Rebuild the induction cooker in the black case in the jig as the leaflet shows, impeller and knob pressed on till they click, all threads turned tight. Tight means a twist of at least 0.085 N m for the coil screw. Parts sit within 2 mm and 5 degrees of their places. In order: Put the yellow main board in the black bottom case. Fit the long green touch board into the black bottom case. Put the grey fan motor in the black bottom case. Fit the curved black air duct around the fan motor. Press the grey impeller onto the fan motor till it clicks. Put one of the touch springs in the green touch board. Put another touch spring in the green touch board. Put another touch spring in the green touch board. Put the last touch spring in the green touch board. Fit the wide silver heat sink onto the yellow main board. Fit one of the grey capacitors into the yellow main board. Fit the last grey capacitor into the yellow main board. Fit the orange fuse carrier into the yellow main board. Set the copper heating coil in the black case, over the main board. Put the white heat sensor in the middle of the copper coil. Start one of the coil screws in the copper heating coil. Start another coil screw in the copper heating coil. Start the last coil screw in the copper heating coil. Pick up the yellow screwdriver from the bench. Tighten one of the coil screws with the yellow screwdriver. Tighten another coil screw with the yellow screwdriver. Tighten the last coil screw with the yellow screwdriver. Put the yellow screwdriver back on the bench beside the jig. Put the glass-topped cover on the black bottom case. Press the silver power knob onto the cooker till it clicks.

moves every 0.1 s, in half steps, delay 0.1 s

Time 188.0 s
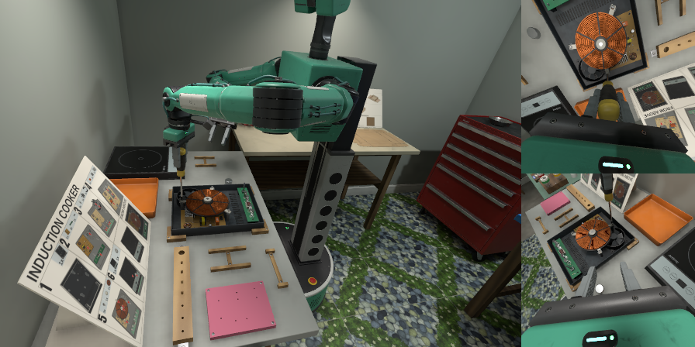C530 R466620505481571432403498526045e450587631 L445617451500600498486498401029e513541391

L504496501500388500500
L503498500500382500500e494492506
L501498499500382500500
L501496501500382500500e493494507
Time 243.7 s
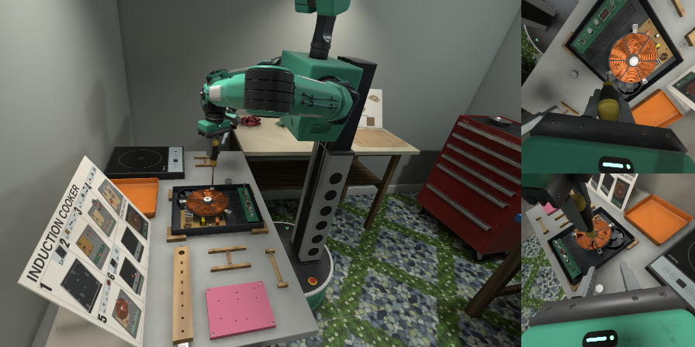C530 R466620505481571432403498526045e450587631 L469618476500600500435500424029e507536396

L501498501
L501494501500492500500e499492504
L503492500500450500500e500488503
L503494500500406500500e500492503
L503496500500386500500
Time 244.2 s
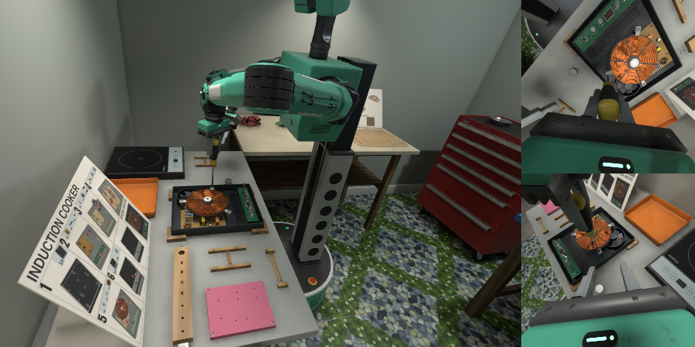C530 R466620505481571432403498526045e450587631 L469617476501600500458501409029e508534397

L503498500500384500500e499494504
L503498500500382500500
L503498500500380500500e499492504
L503498500500382500500
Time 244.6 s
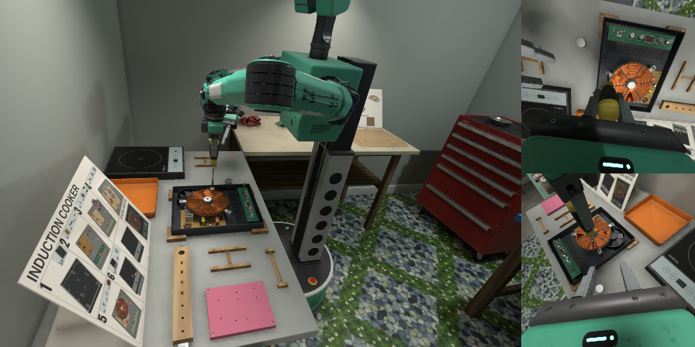C530 R466620505481571432403498526045e450587631 L469617476501600501544500410029e508533397

L501498501500384500500e497492506
L503498500499384499500
L503498500499382499500e497490506
L501498501500382500500
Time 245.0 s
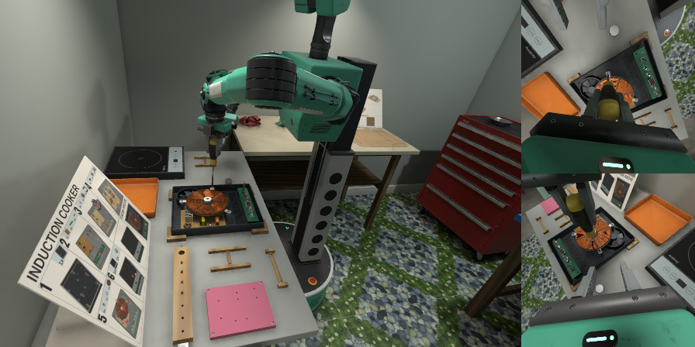C530 R466620505481571432403498526045e450587631 L470617476501600500598499478029e508530398

L503498503500382500500e499490504
L504498501500382500500
L503498500500384500500e500490503
L501498501500382500500
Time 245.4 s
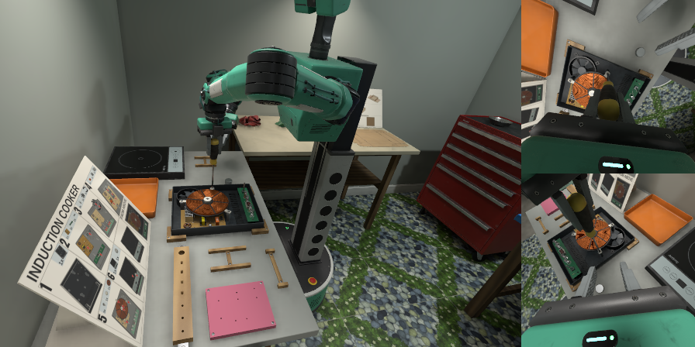C530 R466620505481571432403498526045e450587631 L470617476501600501578499562029e508528399

L501498501500382500500e496488510
L501498501500382500500
L503498503500382500500e499488504
L503498503500382500500
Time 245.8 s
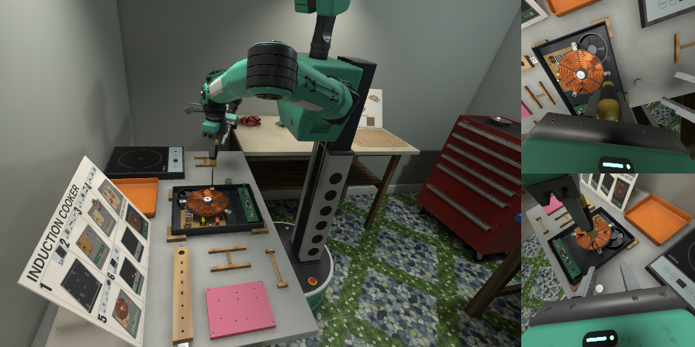C530 R466620505481571432403498526045e450587631 L470617476501600501499499600029e508525400

L501498501500382500500e497486508
L503498500500384500500
L501498501500390500500e498486507
L501504501501432501500
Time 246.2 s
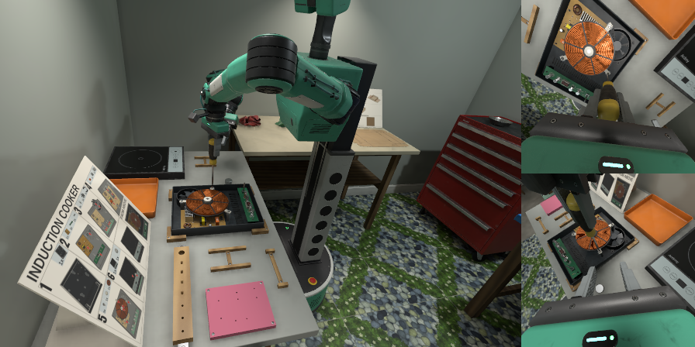C530 R466620505481571432403498526045e450587631 L470617477501600500422500563029e507522402

L503508500500486500500
L503506500500546500500
L503508500500594500500e496518496
L503506500500616500500e497518494
